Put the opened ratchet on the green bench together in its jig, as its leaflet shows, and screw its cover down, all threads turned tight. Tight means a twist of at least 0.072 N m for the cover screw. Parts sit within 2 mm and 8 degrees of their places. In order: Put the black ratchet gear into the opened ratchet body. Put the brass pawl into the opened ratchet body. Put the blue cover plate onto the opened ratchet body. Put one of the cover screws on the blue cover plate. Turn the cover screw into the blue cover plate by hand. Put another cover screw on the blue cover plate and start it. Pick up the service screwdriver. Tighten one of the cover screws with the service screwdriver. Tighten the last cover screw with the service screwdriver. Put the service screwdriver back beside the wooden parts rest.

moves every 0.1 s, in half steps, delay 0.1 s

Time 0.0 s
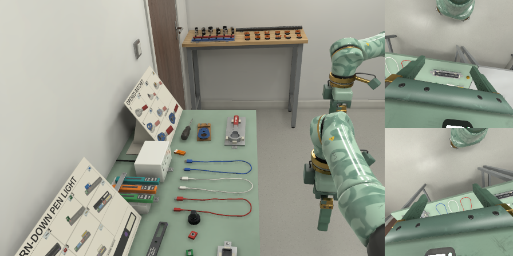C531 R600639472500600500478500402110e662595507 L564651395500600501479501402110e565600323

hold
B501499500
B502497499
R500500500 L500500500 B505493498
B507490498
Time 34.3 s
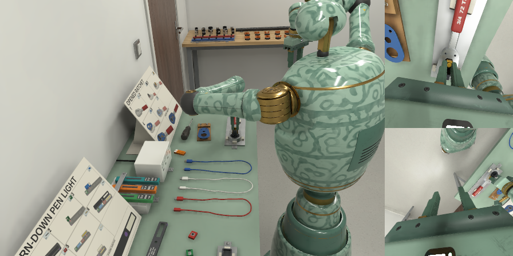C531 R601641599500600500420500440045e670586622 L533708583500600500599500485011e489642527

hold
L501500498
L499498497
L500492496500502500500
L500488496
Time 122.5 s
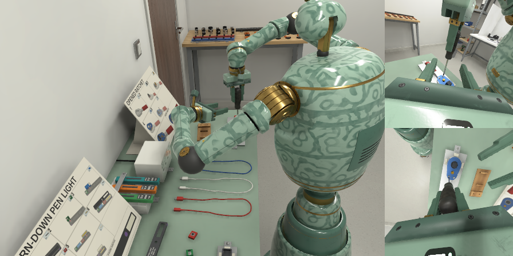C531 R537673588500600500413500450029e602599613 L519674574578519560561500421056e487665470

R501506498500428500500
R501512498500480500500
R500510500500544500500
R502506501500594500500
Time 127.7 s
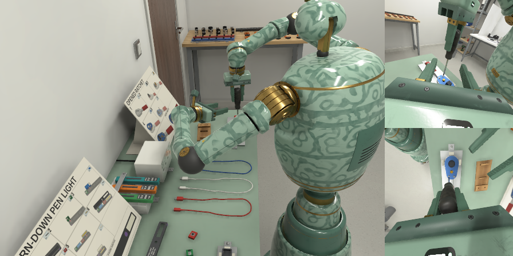C531 R537673588500600500402500482029e602600613 L519674574578519560561500421056e487665470

R500500500499386502500
R503506499500428500500
R503512499500482500500
R501510498500544500500
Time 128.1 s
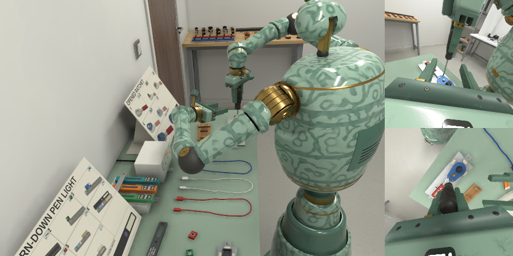C531 R537674588500600500432500426029e602600614 L519674574578519560561500421056e487665470

R500506500501594498500
R500504500501616498500
R500504500501622498500
R502504501500622500500
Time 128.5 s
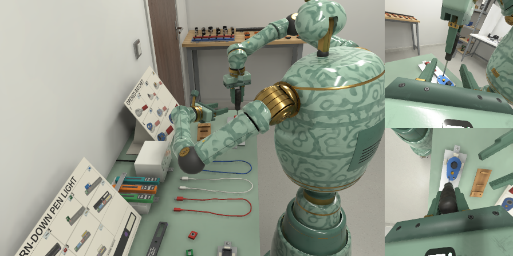C531 R537674587500600500400500494029e602601614 L519674574578519560561500421056e487665470

R502504501500622500500e501494498
R502504501501622498500
R500504500501622498500
R502504501501622498500
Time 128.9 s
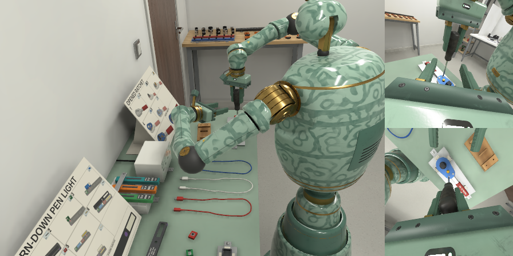C531 R537674588500600500424500566029e602600613 L519674574578519560561500421056e488665470

R502504501500622500500
R502504501500622500500
R502504501501622498500
R502504501499622497500
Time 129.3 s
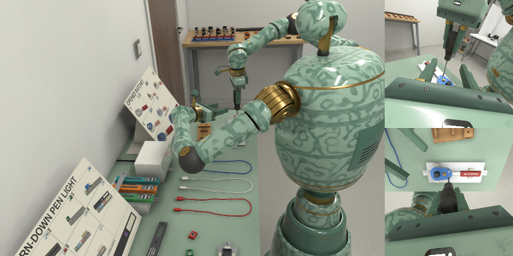C531 R537674588499600500503500600029e602600614 L519674574578519560561500421056e488665470

R503504499501622498500
R503504499501622498500
R503504499501622498500
R503504499498622499500
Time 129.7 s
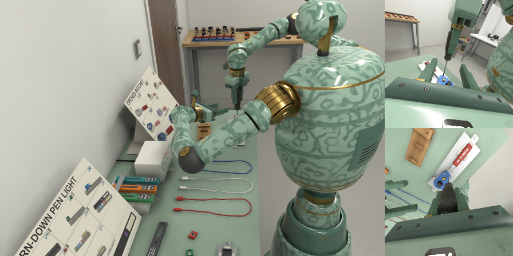C531 R537674588500600500579500561029e602600614 L519674574578519560561500421056e488665470

R503504499498618499500
R500500500500480500500
hold
hold
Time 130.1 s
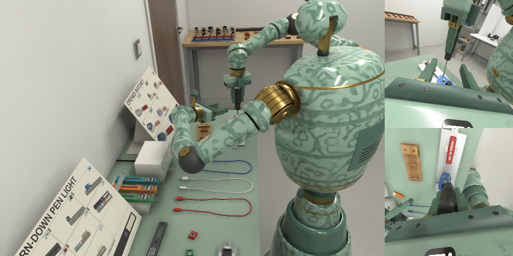C531 R537674588500600500592500539029e602601614 L519674574578519560561500421056e488665470

hold
hold
R500502500500530500500
R500504500501556498500
R501504498501546498500
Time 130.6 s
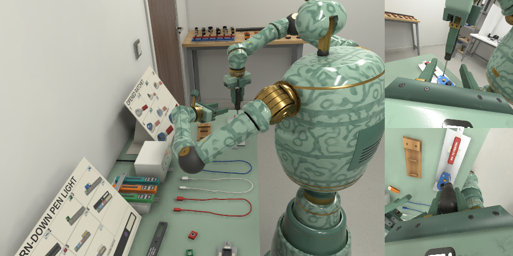C531 R537674588500600500594500533029e602601614 L519674574578519560561500421056e488665470

hold
R502504501
hold
hold
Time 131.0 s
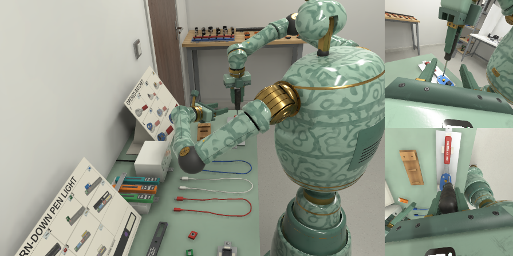C531 R537674588500600500599500515029e602601614 L519674574578519560561500421056e488665470

R502504501500502500500
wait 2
R500502500500492500500
R500498500500486500500
R500488500500488500500
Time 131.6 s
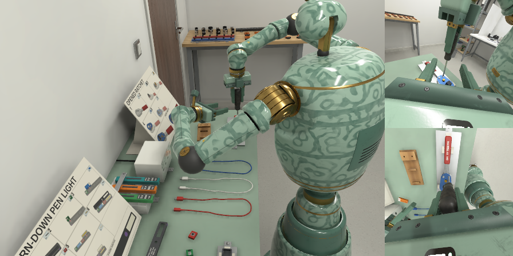C531 R537674588500600500599500517029e602601614 L519674574578519560561500421056e488665470

R500478500500488500500
R500480500500452500500
R497492501500412500500
R494498499500390500500
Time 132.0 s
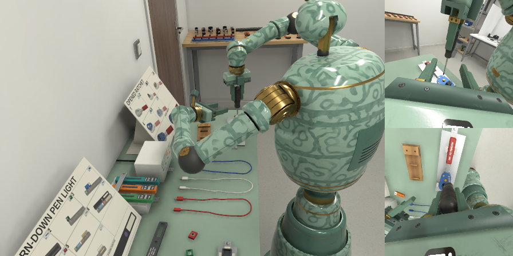C531 R537672588500600500594500535029e603599613 L519674574578519560561500421056e488665470

R494500499500388500500
R494498499499388502500
R496498500499388502500
R496498500499386502500
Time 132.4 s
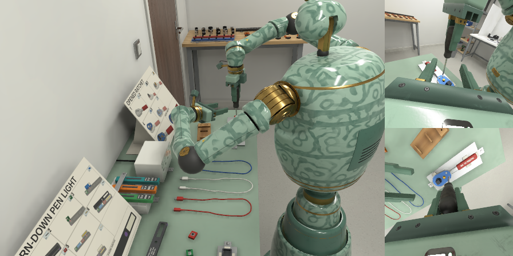C531 R536671588500600500539500592029e601599613 L519674574578519560561500421056e488665470

R496498500500386500500
R494498499500388500500
R494498499500388500500
R496500500499386502500
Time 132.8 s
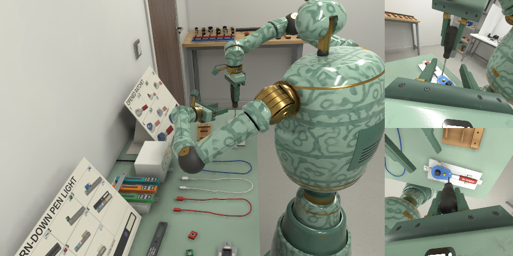C531 R534671588500600500458500591029e601600612 L519674574578519560561500421056e488665470

R496500500499386502500
R495498502500386500500
R496498500500386500500
R496498500500388500500
